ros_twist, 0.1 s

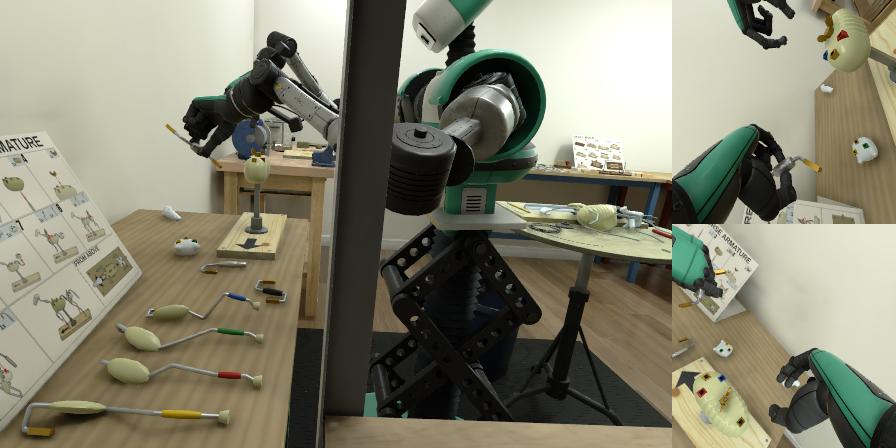R 519 -119 1138, -5 3 -100, 96 29 -4, 32, tips 16 23 125, 24 70 126, 6 70 125, -10 41 66, -22 39 59. L 565 148 1086, 58 13 -80, -52 82 -24, 5, tips 18 -32 107, 18 -59 108, 6 -45 63, -10 -43 56, -22 -41 51. Base. Camera 318 995 1190, -5 -96 -26, -100 3 7

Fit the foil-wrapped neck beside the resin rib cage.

right_twist: {linear: {x: 0.000, y: 0.000, z: 0.000}, angular: {x: 0.00, y: 0.00, z: 0.00}}
right_gripper: {position: 0.032}
right_thumb: {thumb_x: 0.000, thumb_y: 0.000, thumb_z: 0.000}
right_index: {index_x: 0.000, index_y: 0.000, index_z: 0.000}
right_middle: {middle_x: 0.000, middle_y: 0.000, middle_z: 0.000}
right_ring: {ring_x: 0.000, ring_y: 0.000, ring_z: 0.000}
right_little: {little_x: 0.000, little_y: 0.000, little_z: 0.000}
left_twist: {linear: {x: 0.005, y: -0.102, z: 0.086}, angular: {x: -0.21, y: -0.59, z: 0.25}}
left_gripper: {position: 0.000}
left_thumb: {thumb_x: 0.000, thumb_y: 0.000, thumb_z: 0.000}
left_index: {index_x: 0.000, index_y: 0.000, index_z: 0.000}
left_middle: {middle_x: 0.000, middle_y: 0.000, middle_z: 0.000}
left_ring: {ring_x: 0.000, ring_y: 0.000, ring_z: 0.000}
left_little: {little_x: 0.000, little_y: 0.000, little_z: 0.000}
cmd_vel: {linear: {x: 0.000, y: 0.000}, angular: {z: 0.00}}
